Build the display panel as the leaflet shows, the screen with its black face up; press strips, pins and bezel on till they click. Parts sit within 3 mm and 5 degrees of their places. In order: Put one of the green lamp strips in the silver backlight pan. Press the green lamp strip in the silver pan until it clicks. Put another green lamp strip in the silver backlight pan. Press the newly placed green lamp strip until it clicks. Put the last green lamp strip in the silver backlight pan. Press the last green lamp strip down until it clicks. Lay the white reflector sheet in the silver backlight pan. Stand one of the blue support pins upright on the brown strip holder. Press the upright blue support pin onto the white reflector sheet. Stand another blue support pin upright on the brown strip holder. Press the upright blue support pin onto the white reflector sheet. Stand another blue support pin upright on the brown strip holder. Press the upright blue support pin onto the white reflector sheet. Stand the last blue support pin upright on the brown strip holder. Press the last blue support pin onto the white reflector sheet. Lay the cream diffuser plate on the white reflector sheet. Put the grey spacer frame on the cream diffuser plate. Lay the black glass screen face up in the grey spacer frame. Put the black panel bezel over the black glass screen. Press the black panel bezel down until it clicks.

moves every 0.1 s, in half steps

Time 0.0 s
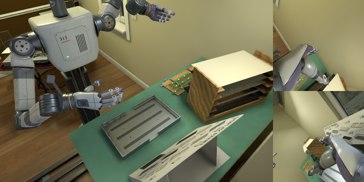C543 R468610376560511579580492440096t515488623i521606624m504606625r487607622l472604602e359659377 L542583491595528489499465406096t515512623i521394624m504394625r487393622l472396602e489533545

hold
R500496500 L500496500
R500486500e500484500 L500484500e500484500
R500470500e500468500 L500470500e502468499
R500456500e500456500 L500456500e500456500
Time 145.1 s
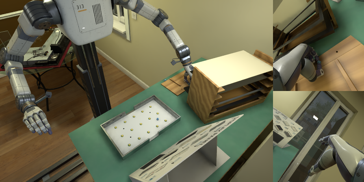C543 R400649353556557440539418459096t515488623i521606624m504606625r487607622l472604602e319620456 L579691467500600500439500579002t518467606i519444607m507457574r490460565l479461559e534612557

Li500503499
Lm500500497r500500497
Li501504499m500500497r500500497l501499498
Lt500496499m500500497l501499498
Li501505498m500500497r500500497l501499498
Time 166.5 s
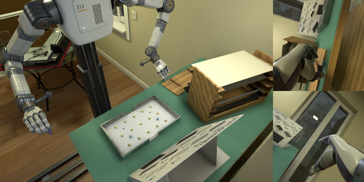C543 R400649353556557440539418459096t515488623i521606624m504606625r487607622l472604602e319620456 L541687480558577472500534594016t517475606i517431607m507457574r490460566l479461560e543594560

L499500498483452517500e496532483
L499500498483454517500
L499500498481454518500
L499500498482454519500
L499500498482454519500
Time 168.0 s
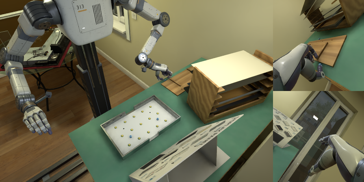C543 R400649353556557440539418459096t515488623i521606624m504606625r487607622l472604602e319620456 L541688480534594491406535504016t517475606i517431607m507457574r490460566l479461560e535614551

L501500502482454519500
L503500500484454518500
L501500502484454518500
L500500500482454519500
L500500500481454518500e493508495
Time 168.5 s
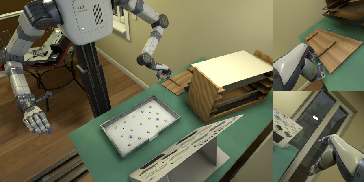C543 R400649353556557440539418458096t515488623i521606624m504606625r487607622l472604602e319620456 L540688481522597487409516461016t517475606i517431607m507457574r490460566l479461560e533618549

L500500500483454517500
L500500500486462514500
L500502500489474512500
L500500500495486507500
hold
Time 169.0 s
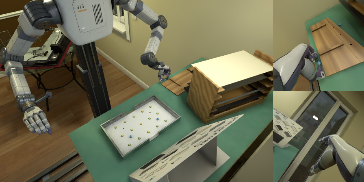C543 R400649353556557440539418459096t515488623i521606624m504606625r487607622l472604602e319620456 L540688480516597482423500436016t517475606i517431607m507457574r490460566l479461560e532619549

hold
hold
L501504502500510500500
L502508506500518500500
L502514509500520500500
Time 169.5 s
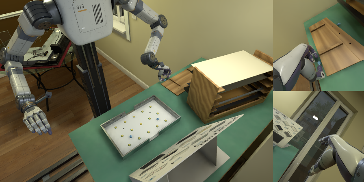C543 R400649353556557440539418458096t515488623i521606624m504606625r487607622l472604602e319620456 L540689481514597481420500440016t517475606i517431607m507457574r490460566l479461560e532618550

L499518506500518500500
L500518503
L500514500
L502510499
L500508500
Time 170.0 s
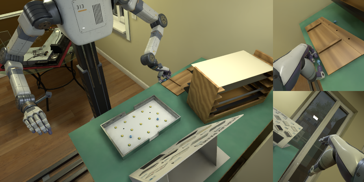C543 R400649353556557440539418458096t515488623i521606624m504606625r487607622l472604602e319620456 L540693481513597480415500447016t517475606i517431607m507457574r490460566l479461560e532618552

hold
hold
hold
Lt500496501i501505501
hold
Lt500496500i500505500
